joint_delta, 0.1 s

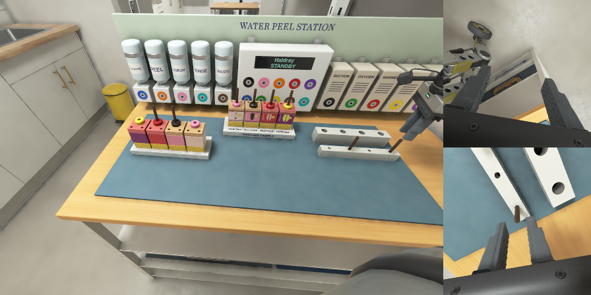R joints 82 94 -83 72 -89 90 -70, 307 -647 115, 0 0 -100, 74 -67 0, 24. L joints 91 111 -57 130 113 -115 -47, 201 418 254, 0 0 -100, 95 33 0, 64. Torso joints 419. Base. Head -20 45. Camera 117 -28 444, 67 -24 -71, -34 -94 0

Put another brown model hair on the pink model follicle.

R488499488501508478501500 L500499500500500500501500 B500500500 E501500
